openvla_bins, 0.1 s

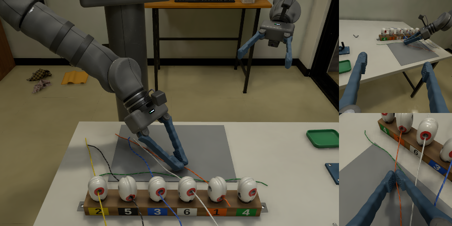R 24 120 694, 56 83 5, -62 45 -64, 0. L 277 -162 857, -46 71 -54, -88 -27 40, 124. Camera 520, 0 -82 -57

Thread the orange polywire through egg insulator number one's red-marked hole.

132 129 121 130 132 133 0 128 128 128 128 128 128 255
